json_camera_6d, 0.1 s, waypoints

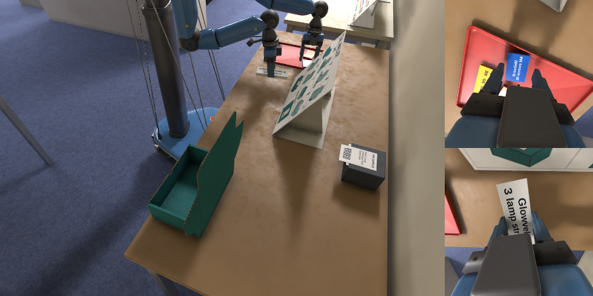R 222 -349 1183, 17 67 72, -19 74 -65, 52. L 435 -453 1330, -4 80 60, -99 -13 10, 61. Base. Camera 1547, 0 -66 -75
{"right": {"position": [0.222, -0.349, 1.183], "rotation": [0.966, 0.028, -0.258, -0.195, 0.738, -0.646], "gripper": 0.052}, "left": {"position": [0.435, -0.453, 1.330], "rotation": [-0.160, 0.592, -0.790, -0.986, -0.127, 0.105], "gripper": 0.061}, "base": [0.000, 0.000, 0.000]}

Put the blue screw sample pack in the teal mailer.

{"right": {"position": [0.222, -0.349, 1.182], "rotation": [0.965, 0.025, -0.262, -0.195, 0.738, -0.646], "gripper": 0.042}, "left": {"position": [0.435, -0.446, 1.337], "rotation": [-0.189, 0.590, -0.785, -0.981, -0.146, 0.127], "gripper": 0.061}, "base": [0.000, 0.000, -0.001]}
